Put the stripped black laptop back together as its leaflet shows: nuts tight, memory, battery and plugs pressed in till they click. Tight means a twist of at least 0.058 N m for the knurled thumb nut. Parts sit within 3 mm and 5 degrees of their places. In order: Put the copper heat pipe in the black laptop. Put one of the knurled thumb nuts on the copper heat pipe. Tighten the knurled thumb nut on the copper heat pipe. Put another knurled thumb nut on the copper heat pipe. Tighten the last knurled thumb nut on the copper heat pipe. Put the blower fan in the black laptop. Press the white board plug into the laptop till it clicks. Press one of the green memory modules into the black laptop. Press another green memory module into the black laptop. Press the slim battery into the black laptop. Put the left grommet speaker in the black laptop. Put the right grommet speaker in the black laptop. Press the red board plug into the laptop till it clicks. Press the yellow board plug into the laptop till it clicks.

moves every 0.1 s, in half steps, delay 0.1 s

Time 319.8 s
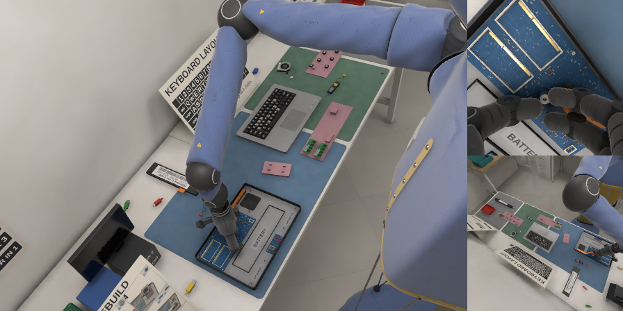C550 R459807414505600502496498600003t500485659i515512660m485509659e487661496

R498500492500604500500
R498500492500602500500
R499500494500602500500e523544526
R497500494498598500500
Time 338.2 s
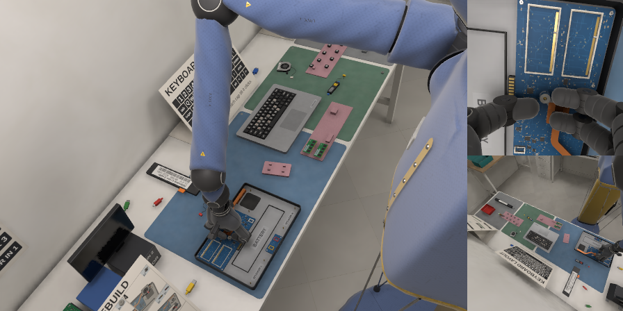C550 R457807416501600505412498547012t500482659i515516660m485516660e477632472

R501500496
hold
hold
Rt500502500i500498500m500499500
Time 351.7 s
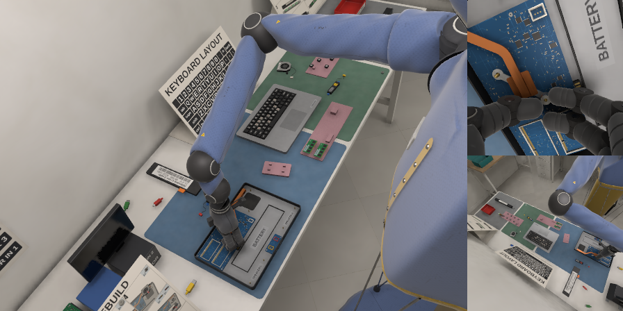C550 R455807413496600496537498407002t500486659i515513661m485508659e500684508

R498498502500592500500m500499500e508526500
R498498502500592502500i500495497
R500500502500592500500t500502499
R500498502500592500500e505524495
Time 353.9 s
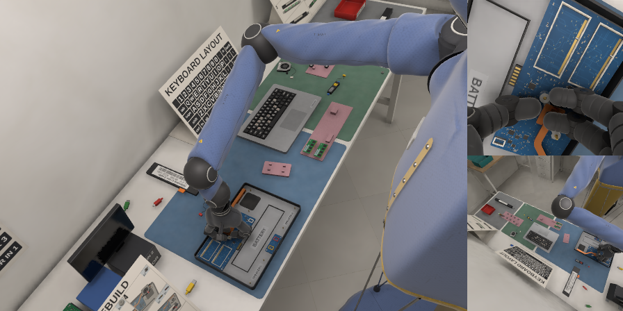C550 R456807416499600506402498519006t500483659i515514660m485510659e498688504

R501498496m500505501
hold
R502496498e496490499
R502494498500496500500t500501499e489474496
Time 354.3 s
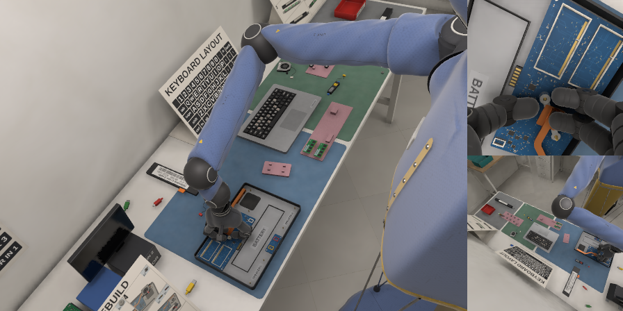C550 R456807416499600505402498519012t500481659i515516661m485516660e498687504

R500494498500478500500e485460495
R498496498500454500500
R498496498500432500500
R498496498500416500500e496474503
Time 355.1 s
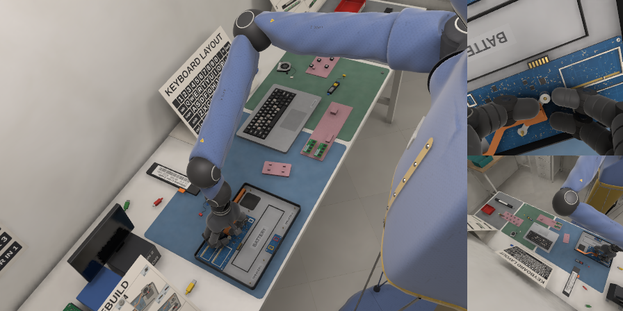C550 R455807415495600503427499432012t500482658i515516661m485516660e494674503

R499496494500418500500
R499498494500414500500
R501498494500410500500
R503498493500408500500e496472501
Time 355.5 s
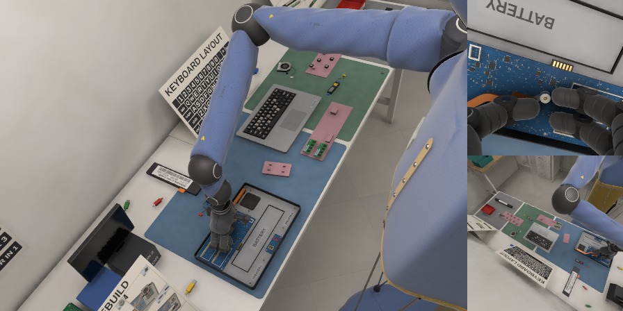C550 R454807414495600500476499403012t500482658i515516661m485516660e494671504

R501496494500408500500
R502496491500408500500
R505498493500406500500e490468492
R505496495500404500500
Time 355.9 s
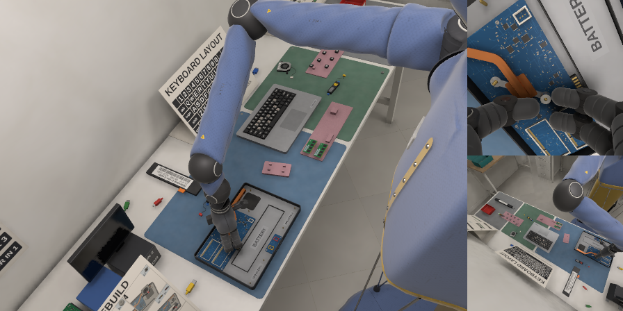C550 R455807413497600496553498415012t500482658i515516661m485516660e491663502

R505496495500404502500e487462484
R505498495500404502500
R505498495502404500500
R506498499502404500500e480462469
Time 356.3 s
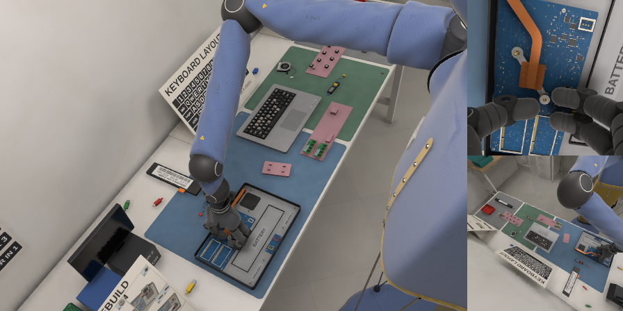C550 R456807412499600494594499465012t500482658i515516661m485516660e488656499

R506496499500402500500
R508496498500400500500e481460465
R506496501500400500500e480458459
R504498501502400500500
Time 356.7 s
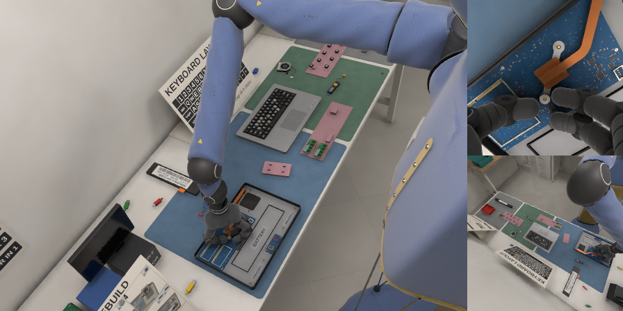C550 R457807412504600496588498548012t500482658i515516661m485516660e483644488

R504498501502400500500
R503496504500400500500e480458449
R505498503500398500500
R503496504500398500500
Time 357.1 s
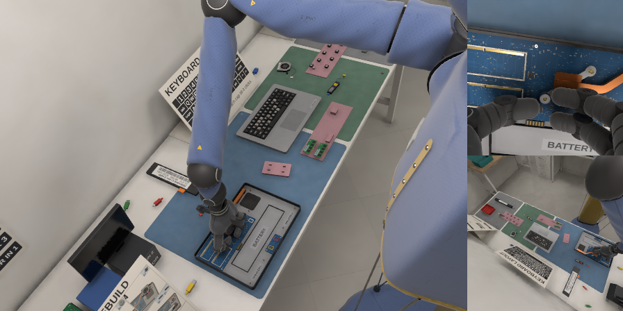C550 R458807414506600500529498596012t500482658i515516661m485516660e478635477

R503498504502406500500
R499496504502424502500e495496487
R500498500500448500500e504528522
R500502502500474500500e508530533
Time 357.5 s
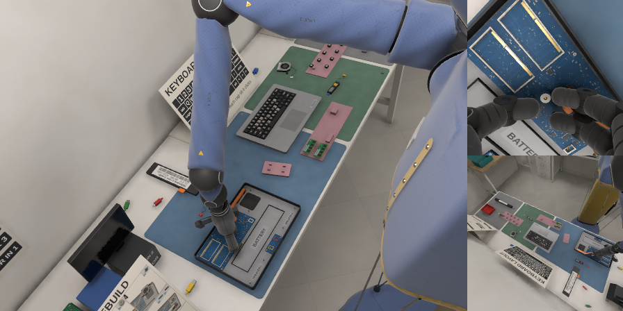C550 R458806415504600504465498594012t500482658i515516661m485516660e477633474

R500504500e507526523
hold
hold
hold
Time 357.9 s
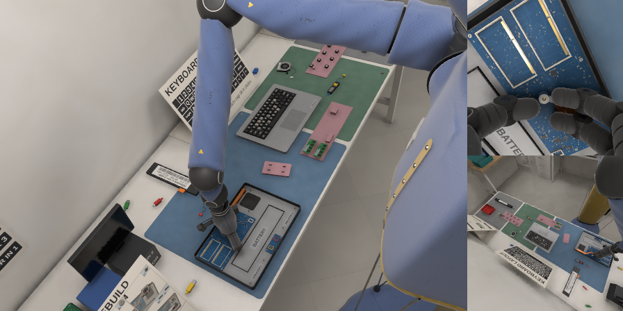C550 R458807415504600504459498591011t500482658i515516660m485516660e478636476

hold
Rt500505500i500495499m500495500
hold
Ri500495500
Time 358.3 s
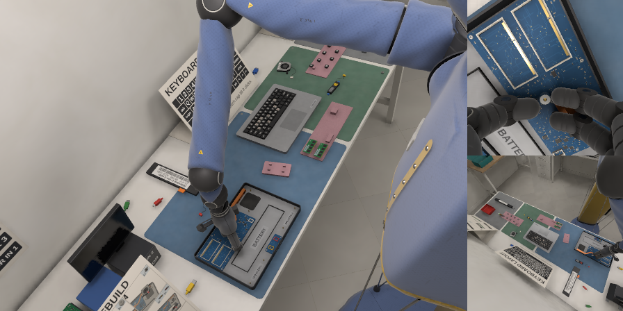C550 R458807415504600504459498591010t500483658i515516660m485516660e478636476

Rt500499500i500495500m500495500
Ri500501500m500495500
Rt500500499i500499499m500499500
Rt500502499i500498499
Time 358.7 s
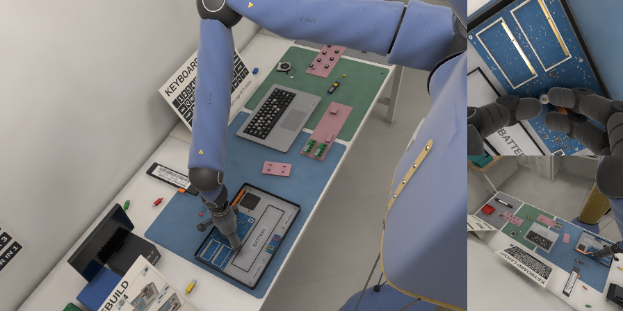C550 R458807415504600504459498591003t500484659i515512660m485509660e478636476

Rt500504499i500497499m500500499
R502498498500506500500t500503499m500500499e502514510
R501498496500524500500e515544546
R501498496500546500500e526580570
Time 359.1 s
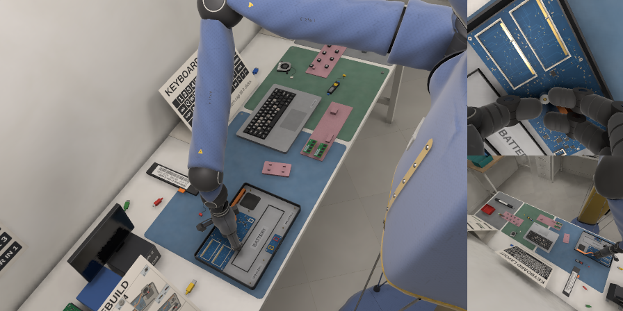C550 R458807415504600504463498593003t500485659i515512661m485509659e478636477

R503498495500566500500i500496498e526576568
R503500495500582500500t500503499m500499500
R500500492500590500500t500504498
R500498492500594500500
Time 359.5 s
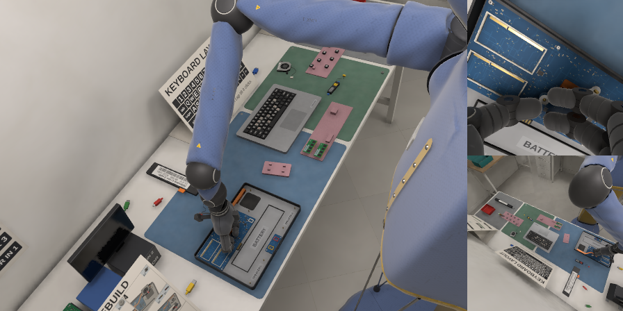C550 R458807414505600500525498597002t500485659i515512660m485509659e484653492

R498500492500598500500
R499500494500598500500e523542534
R499500494498600500500
R497500494498598500500
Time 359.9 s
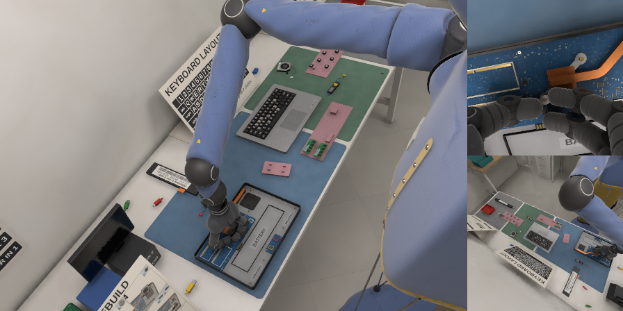C550 R457807413504600497579498561002t500485659i515512660m485508659e488660498

R497498496500598498500e521542524
R497498496500598498500
R495498497500598500500
R495498497500598500500e520538519
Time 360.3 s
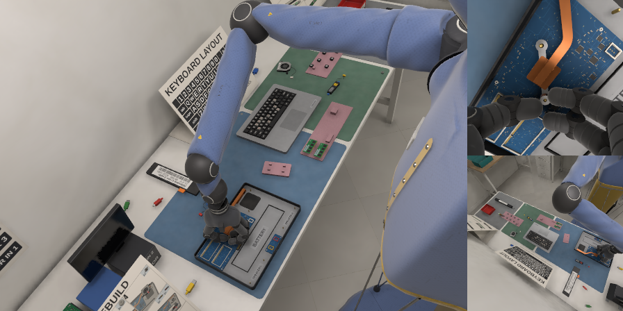C550 R456807412501600495598498481002t500486659i515512660m485508659e494672505

R498498498500596500500
R498498498500592502500
R498498498500578502500e509520506
R498498498500558500500e500498502
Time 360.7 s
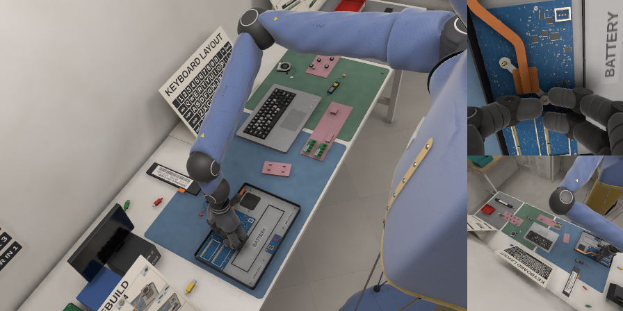C550 R455807413497600496564498423002t500486659i515512660m485508659e497678507

R498498498500534500500
R500498498500512500500
hold
hold
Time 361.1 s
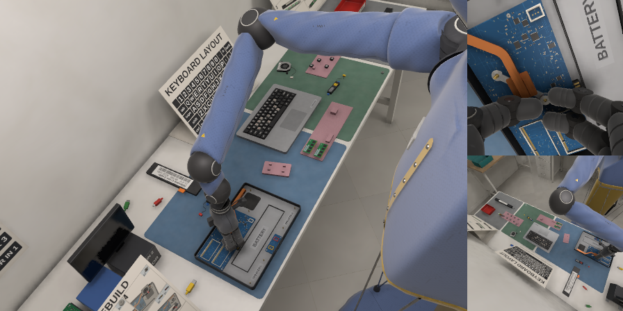C550 R455807413497600496551498414002t500486659i515512660m485508659e497678507

Rt500502499i500497499
Rt500501500i500499500
Rt500499500i500501500m500501500
Rt500497500i500503500m500503500
Rt500495500i500505500m500505500
Rt500497500i500504500m500506500
R502498498m500505501
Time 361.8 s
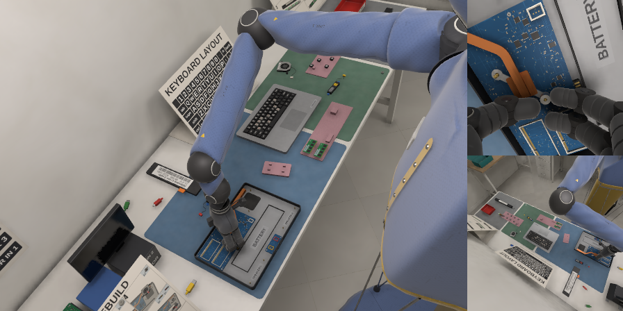C550 R455807413497600496552498414010t500482659i515516660m485512659e497678507

Rm500504501
hold
R502496498
R500494498500502500500
R498496498500508500500
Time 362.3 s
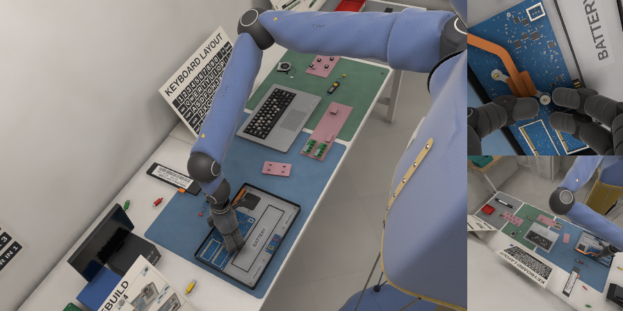C550 R455807413497600496552498414012t500482659i515517661m485516660e497678507

R498498498500514500500
R500498498500516500500
R500498500500514500500
R502502500
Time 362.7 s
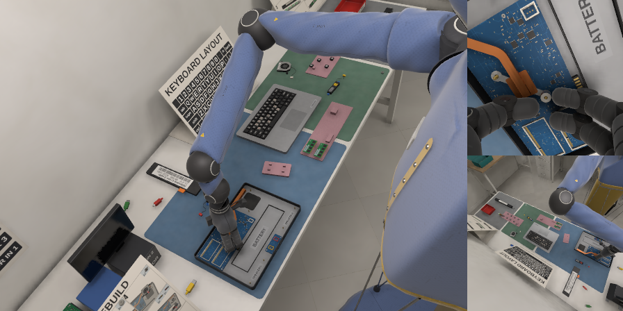C550 R454807413496600496544498410012t500482659i515517661m485516660e497679507

R502504498
hold
hold
Rt500505500i500494499m500495500
hold
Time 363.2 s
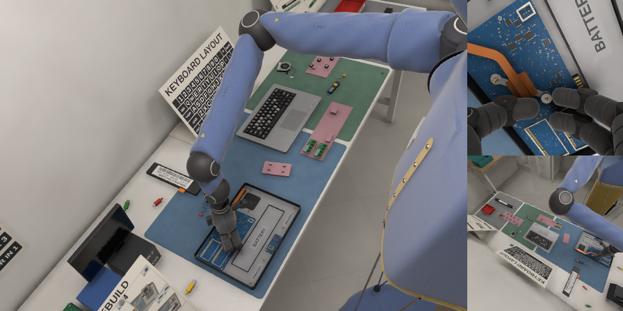C550 R454807413496600496541498409012t500482658i515517660m485516660e498679507

Rt500505500i500495500
Rt500504500i500501500m500495500
Rt500499500i500501500m500495500
Rt500500499i500498499m500499500
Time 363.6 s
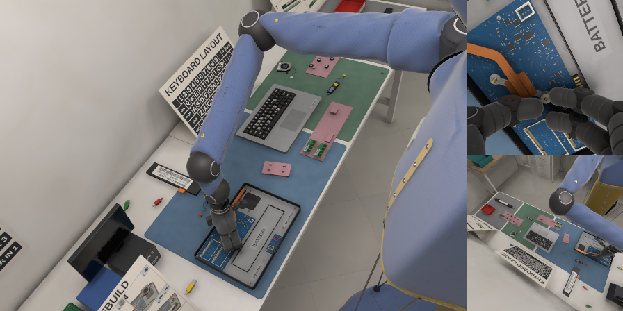C550 R454808413496600496541498409003t500487659i515514661m485511660e498679507

Rt500507495i500492496m500496497
Rt500514491i500486493m500491494
R502496498500504500500t500516490i500484492m500489493
R502496498500518500500t500514491i500485492m500493496e500502498
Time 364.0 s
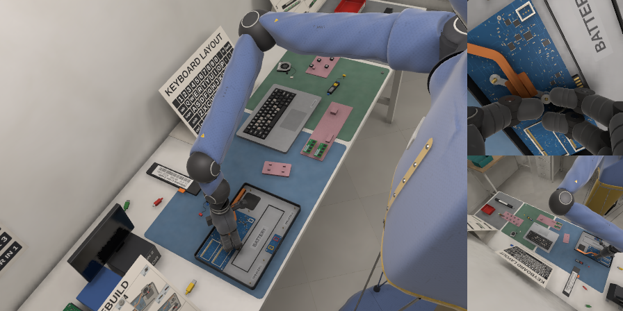C550 R454808413496600496541498409000t500487658i515514661m485503656e498679507

R502498498500534500500t500516489i500483491m500496498
R500498500500550500500m500496498
R500498500500560500500t500517488i500481490m500495497
R502498500500564500500e506522499
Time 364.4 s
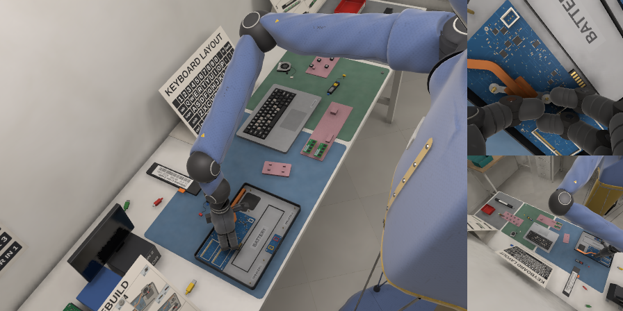C550 R454807414495600497512498401000t500488659i515515661m485501655e499682508

R502498500500564500500
R502500500500566500500
R502500500500566500500e497504494
R502500500500566500500e486480489
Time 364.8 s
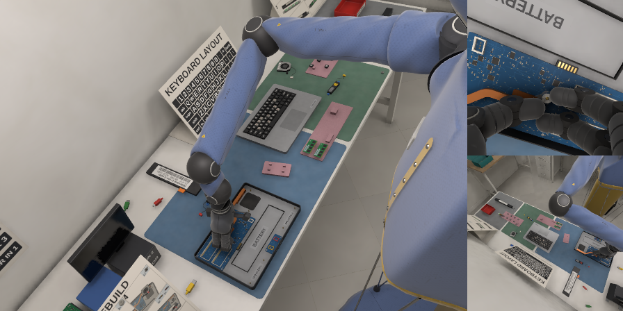C550 R454807415495600500464498407000t500488659i515515662m485501655e499685507

R502500498500566500500
R502500498500564500500e495498495
R502500498500564500500e486478491
R504500497500566500500
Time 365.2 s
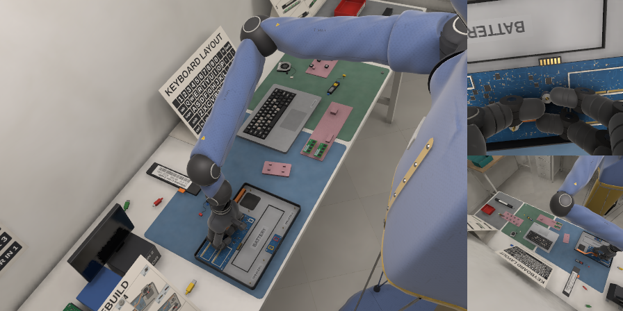C550 R455807416495600503425498434000t500488659i515515662m485501655e497681505

R504500497500566500500e492496489
R504500497500566500500e485478487
R501500496500560500500
R501500496500548500500
